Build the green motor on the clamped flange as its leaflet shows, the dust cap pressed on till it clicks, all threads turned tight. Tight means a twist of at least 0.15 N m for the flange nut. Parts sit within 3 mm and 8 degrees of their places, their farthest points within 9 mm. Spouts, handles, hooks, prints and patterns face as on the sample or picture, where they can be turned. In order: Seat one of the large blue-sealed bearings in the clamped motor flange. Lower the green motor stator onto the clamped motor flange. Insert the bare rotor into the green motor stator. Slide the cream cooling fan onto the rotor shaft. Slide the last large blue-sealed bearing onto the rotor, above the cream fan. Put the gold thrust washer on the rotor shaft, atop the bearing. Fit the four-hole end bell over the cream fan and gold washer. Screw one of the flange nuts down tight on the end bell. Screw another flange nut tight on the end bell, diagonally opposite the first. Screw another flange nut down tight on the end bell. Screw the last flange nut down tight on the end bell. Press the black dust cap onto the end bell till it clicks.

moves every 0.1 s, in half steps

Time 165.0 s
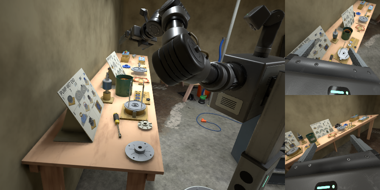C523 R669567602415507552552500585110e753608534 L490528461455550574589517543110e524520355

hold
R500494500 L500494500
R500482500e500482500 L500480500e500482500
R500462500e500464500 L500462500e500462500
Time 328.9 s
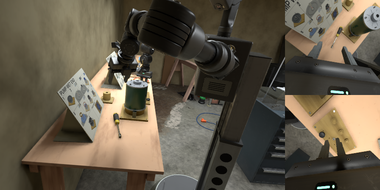C523 R513620569501600500406501534022e548515605 L478567438476587544588500548065e513503349

R516562546500456502500e525560534
R516558546500460500500e525554530
R515554542500462500500e524548526
R512544536500468500500e523546524
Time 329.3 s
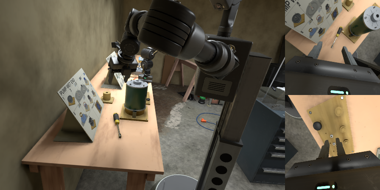C523 R516631578500600500400500508022e553525610 L478567438476587544588500548065e513502349

R510534527500476500500
R505518515500486500500
hold
hold
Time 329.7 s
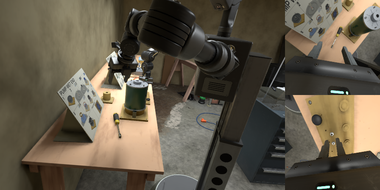C523 R517634580500600500400500499022e555530613 L478567438476587544588500548065e513503349

R500500500
hold
hold
hold
R500512490
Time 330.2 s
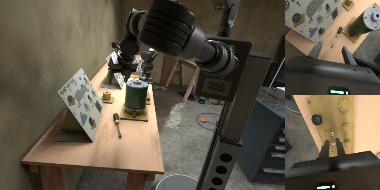C523 R517634580500600500400500500022e555530613 L478567438476587544588500548065e513503349

R500522482
R500532482
R500532488
R499532494500500502500
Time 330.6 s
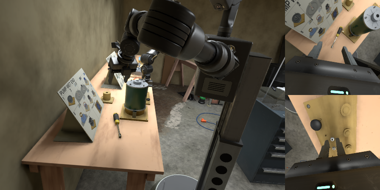C523 R517640577501600500400501500022e553533611 L478567438476587544588500548065e513503349

R500528498
hold
hold
R500500500
R500500500500500500485
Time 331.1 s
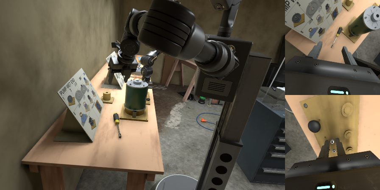C523 R517643577500600500400500500022e553536610 L478567438476587544588500548065e513503349

hold
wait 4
R500500500500500500497
hold
hold
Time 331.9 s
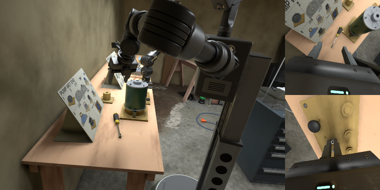C523 R517643577500600500400500500009e553536610 L478567438476587544588500548065e513503349

R502480498500498500500
R501456494500496500500
R498430482500488500500
R497416468500482500500
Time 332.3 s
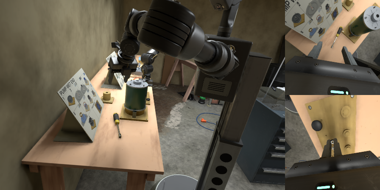C523 R517638577500600500400500498009e553531611 L478567438476587544588500548065e513503349

R498408451500476500500
R495402438500474500500
R496404429500472498500e470428463
R495404426500472498500
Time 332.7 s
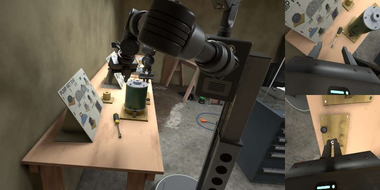C523 R516619566499600500402499481009e550520607 L478567438476587544588500548065e513503349

R496406423500472498500
R496408421500472500500
R495410417500472500500
R495416415500472500500
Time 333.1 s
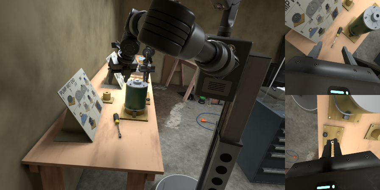C523 R515603553500600500406500465009e544507598 L478567438476587544588500548065e513502349

R493422409500474500500
R495428405500474500500
R493440397500472498500e468448415
R494452391500472498500
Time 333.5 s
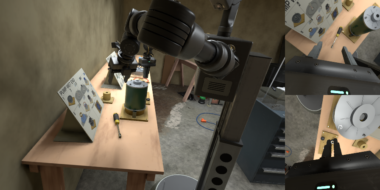C523 R514588534499600500415500447009e538496585 L478567438476587544588500548065e513502349

R493472387500474500500
R493490389500476500500
R493506399500476500500
R495514417500478500500
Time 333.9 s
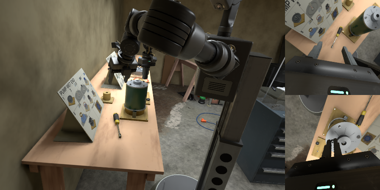C523 R512584515500600500424500435009e531493567 L478567438476587544588500548065e513502349

R496516440498484500500
R498512460498490500500
R497506478
hold
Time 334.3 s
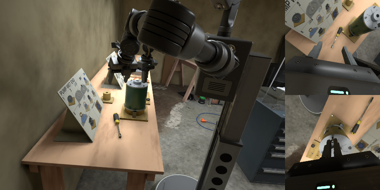C523 R511587504500600500431500428009e528495558 L478567438476587544588500548065e513502349

hold
hold
R500500500500498500500
hold
hold
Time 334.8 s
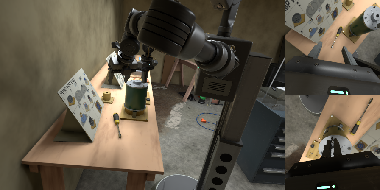C523 R511587503500600500431500427009e528495558 L478567438476587544588500548065e513502349

hold
R502510502
R502520502
R502522502
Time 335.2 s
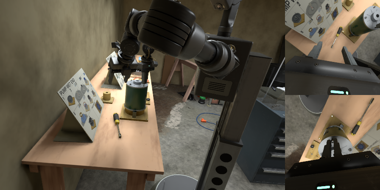C523 R511588503500600500431500427009e528496558 L478567438476587544588500548065e513502349

R500518500
R500514500
R500512500
R500508502
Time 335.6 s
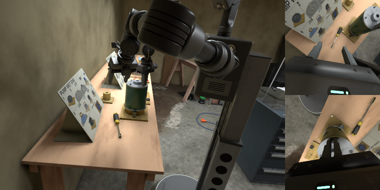C523 R511591503500600500431500427009e527498558 L478567438476587544588500548065e513502349

hold
hold
hold
R500504500500546500500
R500504500500590500500
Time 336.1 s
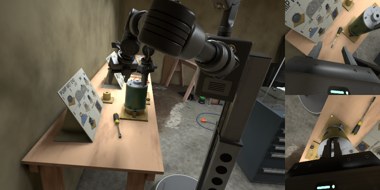C523 R511591503500600500427500432009e527499558 L478567438476587544588500548065e513502349

R500504500500622500500e496512503
R500504500500626500500e502494498
R500504500500626500500
R500504500500624500500
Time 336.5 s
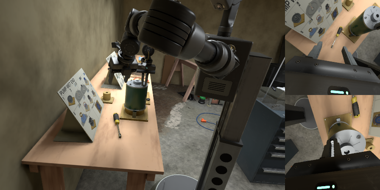C523 R511591503500600500400500504009e527499558 L478567438476587544588500548065e513502349

R500504500500626500500e500500500
R500504500500626500500e502492498
R500504500500626500500
R500502500500626500500e498508502
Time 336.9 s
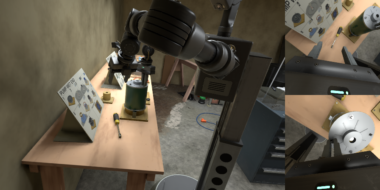C523 R511591503500600500426500567009e527499558 L478567438476587544588500548065e513502349

R500502500500626500500e502498498
R500502500500626500500
R502502500500626500500
R500502500500624500500e498504500
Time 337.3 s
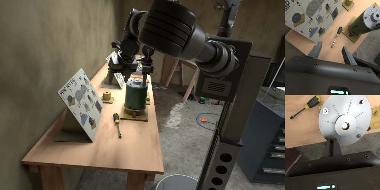C523 R511591503500600500507500600009e527500559 L478567438476587544588500548065e513503349

R500502500500626500500e501490496
R500502500500626500500
R500502500500626500500
R500502500500626498500e502496498
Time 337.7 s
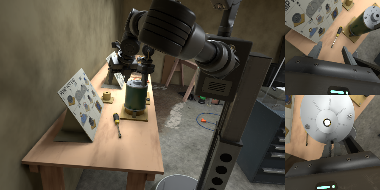C523 R511591503500600500577500564009e526500559 L478567438476587544588500548065e513502349

R500502500500624500500
R500502500500624500500
R500502500500624500500e498508500
R500500500500624498500e502494498
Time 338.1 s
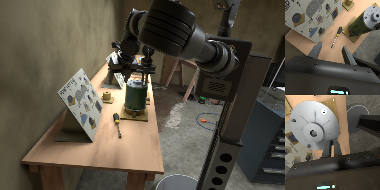C523 R511592503500600500599500489009e526500559 L478567438476587544588500548065e513503349

R500500500500624500500
R500500500500624500500e498506500
R500500500500624500500
R500500500500618500500
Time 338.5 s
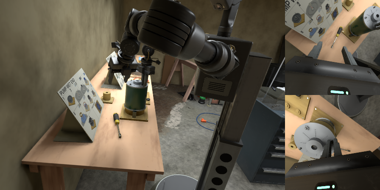C523 R511592503500600500562500421009e526500559 L478567438476587544588500548065e513502349

R500500500500580500500
R500500500500538500500
hold
hold
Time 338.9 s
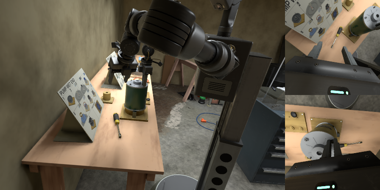C523 R511592503500600500530500405009e526502559 L478567438476587544588500548065e513502349

hold
R500500500500500500507
hold
hold
hold
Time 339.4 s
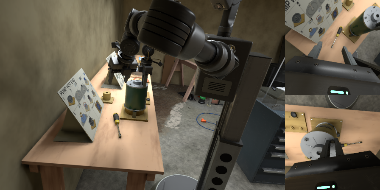C523 R511592503500600500530500405016e526502559 L478567438476587544588500548065e513502349

R502500500500474500500
R502500500500430500500e503486495
R502500500500390500500
R500500500500374500500
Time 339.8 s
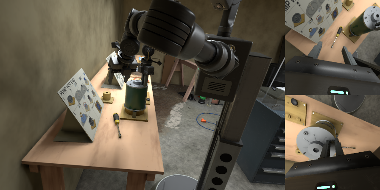C523 R511592503500600500562500421016e526500558 L478567438476587544588500548065e513502349

R500500500500370498500e507478492
R500500500500370500500
R500498500500370500500
R502498500500370500500
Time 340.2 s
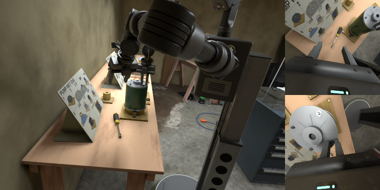C523 R511592503500600500600500493016e527497557 L478567438476587544588500548065e513503349

R500498500500370500500e506476491
R500500500500370500500
R500500500500370500500
R500500500500370500500e508478490
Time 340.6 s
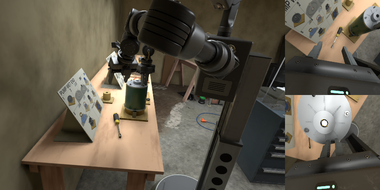C523 R511592503500600500572500570016e528493555 L478567438476587544588500548065e513502349

R500500502500370500500
R500500502500370500500
R502500502500370498500e508478488
R502500500498370498500
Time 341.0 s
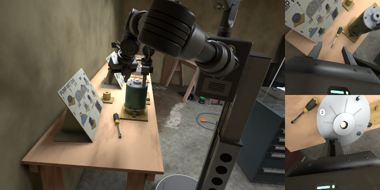C523 R511592503500600500496500600016e530489553 L478567438476587544588500548065e513503349

R500500500500370500500
R500500500500370500500e509478486
R500498500500370500500
R500498500498370500500
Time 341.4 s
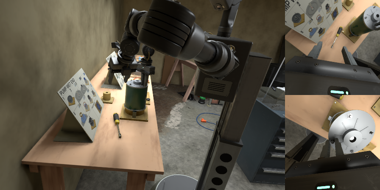C523 R511592503500600500430500572016e531485550 L478567438476587544588500548065e513503349

R500500500498370500500e509478484
R500500502500370500500
R500500500500370500500
R500500500500370500500
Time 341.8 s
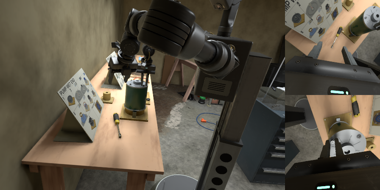C523 R511592503500600500401500486016e533481547 L478567438476587544588500548065e513502349

R500500500500370500500
R500498500500372500500e503494495
R500500502500372500500
R500500500500372498500
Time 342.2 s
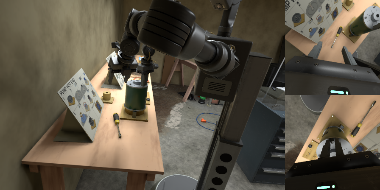C523 R511591503500600500436500423016e534480545 L478567438476587544588500548065e513502349

R500500502500394500500
R500498500500438500500
R502500500
hold
